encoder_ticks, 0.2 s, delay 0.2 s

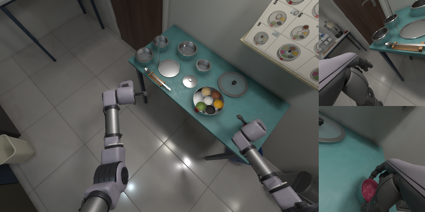R joints -25 29 96 -11 -70 97, 273 -539 838, 0 0 -100, 17 -99 0, 36, tips 15 11 124, 23 80 126, 5 43 74, -11 40 66, -27 38 60. L joints 26 -13 63 164 53 -172, 622 36 892, 0 1 -100, -100 -1 0, 96, tips 15 12 123, 26 -105 124, 5 -106 125, -16 -106 122, -40 -102 103. Torso joints 587. Base. Camera 214 -15 1674, 35 -9 -93, -26 -97 0
1766,2384,3139,1924,1249,3150,36,15,11,124,23,80,126,5,43,74,-11,40,66,-27,38,60,2348,1904,2766,3912,2654,86,96,15,12,123,26,-105,124,5,-106,125,-16,-106,122,-40,-102,103,587,0,0,2048

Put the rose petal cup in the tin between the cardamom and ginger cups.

1765,2384,3140,1924,1249,3151,19,16,22,124,23,67,124,5,43,71,-11,40,63,-27,38,58,2348,1904,2766,3912,2654,86,96,15,12,123,26,-105,124,5,-106,125,-16,-106,122,-40,-102,103,587,0,0,2048
